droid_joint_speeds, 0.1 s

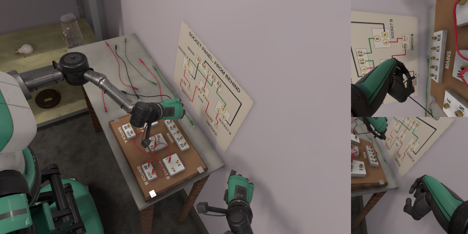R joints 114 63 -100 69 136 -51 -54, 672 -342 115, 22 22 -95, 68 67 31, 5, tips 18 32 106, 18 61 107, 7 43 75, -10 40 66, -21 39 60. L joints 102 13 -83 88 28 -91 24, 651 11 128, 40 62 -67, -86 50 -5, 0, tips 17 -37 106, 19 -54 108, 7 -45 63, -10 -43 56, -22 -42 51. Torso joints 152. Base. Camera 313 -462 900, 35 46 -82, 87 -48 10

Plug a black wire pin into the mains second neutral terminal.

[0.00, 0.00, 0.00, 0.00, 0.00, 0.00, 0.00, 0.95, 0.000, 0.000, 0.000, 0.000, 0.000, 0.000, 0.000, 0.000, 0.000, 0.000, 0.000, 0.000, 0.000, 0.000, 0.000, -0.10, -0.08, -0.15, -0.14, -0.13, 0.22, -0.15, 1.00, 0.000, 0.000, 0.000, 0.000, 0.000, 0.000, 0.000, 0.000, 0.000, 0.000, 0.000, 0.000, 0.000, 0.000, 0.000, 0.000, 0.000, 0.000, 0.00]
